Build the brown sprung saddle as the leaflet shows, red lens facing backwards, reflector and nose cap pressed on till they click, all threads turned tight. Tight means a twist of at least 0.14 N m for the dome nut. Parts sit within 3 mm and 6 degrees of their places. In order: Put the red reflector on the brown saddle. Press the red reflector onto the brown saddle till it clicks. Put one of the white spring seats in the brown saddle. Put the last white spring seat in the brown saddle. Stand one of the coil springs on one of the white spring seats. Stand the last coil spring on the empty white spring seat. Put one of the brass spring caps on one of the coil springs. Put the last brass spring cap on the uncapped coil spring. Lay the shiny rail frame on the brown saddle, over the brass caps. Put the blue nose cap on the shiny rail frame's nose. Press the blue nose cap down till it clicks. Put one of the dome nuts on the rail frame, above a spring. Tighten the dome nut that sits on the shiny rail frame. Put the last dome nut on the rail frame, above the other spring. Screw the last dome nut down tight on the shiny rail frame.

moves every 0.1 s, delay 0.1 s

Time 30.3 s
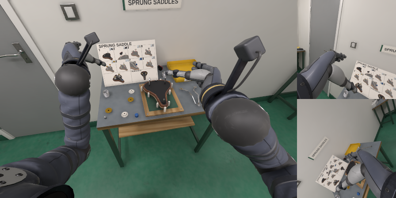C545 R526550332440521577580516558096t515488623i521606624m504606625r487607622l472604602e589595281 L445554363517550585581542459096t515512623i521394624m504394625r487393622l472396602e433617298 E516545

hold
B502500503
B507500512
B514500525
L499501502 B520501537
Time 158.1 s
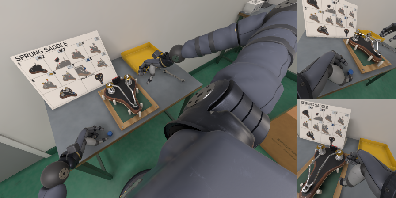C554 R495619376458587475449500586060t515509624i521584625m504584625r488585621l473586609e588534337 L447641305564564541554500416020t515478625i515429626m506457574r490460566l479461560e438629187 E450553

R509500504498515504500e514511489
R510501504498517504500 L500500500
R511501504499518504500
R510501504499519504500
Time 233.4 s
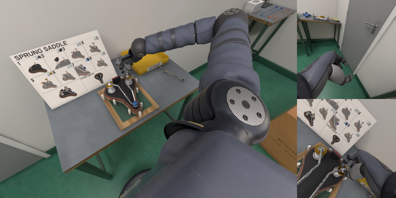C554 R470620384500600500429500571000t505538624i526553625m506545575r490540567l479539559e563545355 L358619251468567567590500543019t515477625i515430625m507456574r490459566l479461560e410602152 E450553

hold
Ri497495498
Rt509507498i496495497
Rt511507498i496494497
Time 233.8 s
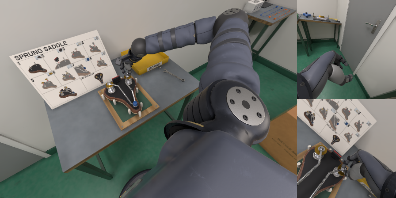C554 R470620384500600500429500571000t506537624i524554625m506545575r490540567l479539559e563545355 L358619251468567567590500543019t515477625i515430625m507456574r490459566l479461560e410602152 E450553

Rt511508497i496494497
Ri496493497
Rt507509496
hold
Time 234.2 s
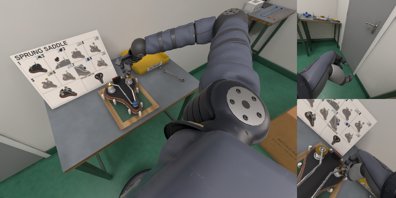C553 R469620384500600500429500570000t515536624i518555625m506545575r490540567l479539559e563545355 L358619252468567567590500543019t515477625i515430625m507456574r490459566l479461560e411602152 E450553

Rt500507498i500494498
R504500503t497496501i499502500 L501499501
Rt497489502i498509501
Rt497488501i498510501
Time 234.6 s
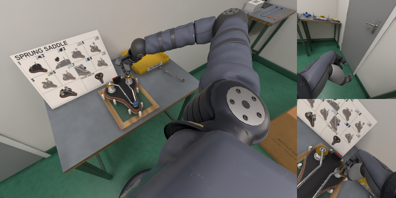C553 R469620384500600500429500570000t520539623i517556625m506545575r490540567l479539559e563545355 L358619252468567567590500543019t515477625i515430625m507456574r490459566l479461560e411602153 E450553

hold
R500500500
Rt499499500i501501500 L500500499
hold
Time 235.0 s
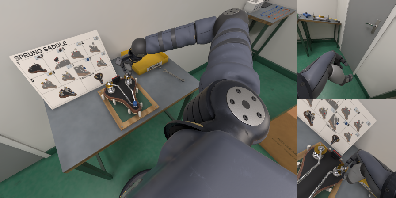C554 R470620384500600500429500571011t517529623i515564626m506545575r490540567l479539559e563545355 L358619252468567567590500543019t515477625i515430625m507456574r490459566l479461560e410602152 E450553

Ri499500500
Rt499500501i499500500m500499500r500500499
hold
R500500500500499500500i500501500m500499500
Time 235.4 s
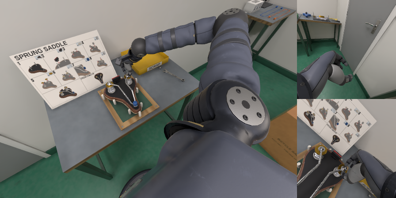C554 R470620384500600500429500571011t516528624i515564626m506545575r490541567l479539559e563545355 L358619251468567567590500543019t515477625i515430625m507456574r490459566l479461560e410602152 E450553

R501500500497493501500t499500500
R501499501493487503500
R501499502492484505500
R501499502492484505500
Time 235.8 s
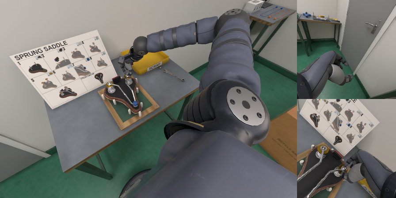C553 R470620384497600493421502561011t515528624i515565626m506544575r490540566l479539559e565545354 L358619252468567567590500543019t515477625i515430625m507456574r490459566l479461560e410602152 E450553

R501500502492484504500
R500499502492484504500
R499499502492483505500
R500500502491483504500
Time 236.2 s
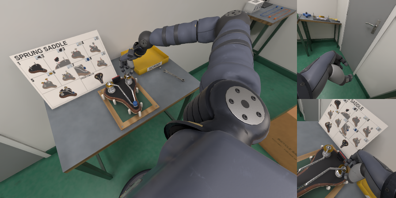C553 R470619385494598480408503540011t515528624i515565626m506544575r490540566l479539559e563547355 L358619252468567567590500543019t515477625i515430625m507456574r490459566l479461560e410602152 E450553

R500500501491484503500 L500500500
R499500501491484503500
R498501501491483502500
R498501501490483501500
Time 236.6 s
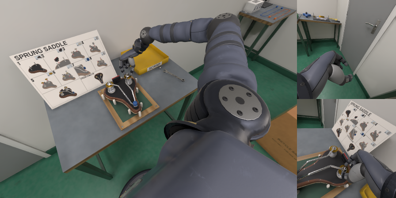C554 R470619385496594466401502516011t515528624i515565626m506544575r490540566l479539559e556550358 L358619251468567567590500543019t515477625i515430625m507456574r490459566l479461560e410602152 E450553

R498501501490484500500
R499501501491484500500
R499502501491484500500
R499502502491484499500e461519501
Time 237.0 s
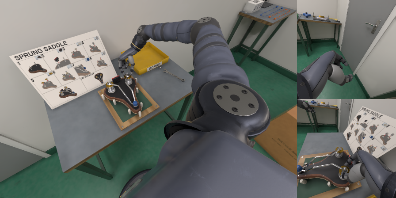C554 R470620385506588453400502491011t515528624i515565626m506544575r490540566l479539559e541554360 L358619251468567567590500543019t515477625i515430625m507456574r490459566l479461560e410602152 E450553

R498502502492485499500
R500503500493487499500
R500501500495492499500e474512496
hold
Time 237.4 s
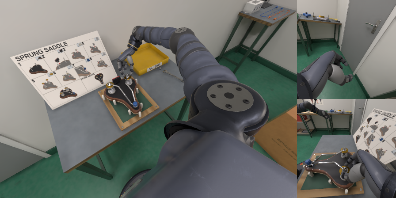C554 R470621385517582446404500471011t515528624i515565626m506544575r490540566l479539559e526562360 L358620251468567567590500543019t515477625i515430625m507456574r490459566l479461560e411602152 E450553

R501500500
hold
Rt500505500i500494500
hold
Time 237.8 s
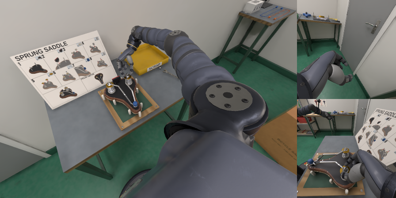C554 R469621385517582445405500470011t515528624i515565626m506544575r490540566l479539559e525563360 L358620251468567567590500543019t515477625i515430625m507456574r490459566l479461560e410602152 E450553

Rt500505500i501494500
Rt500505500i501494500
Ri500498500
Rt501508497i502490496m500500499
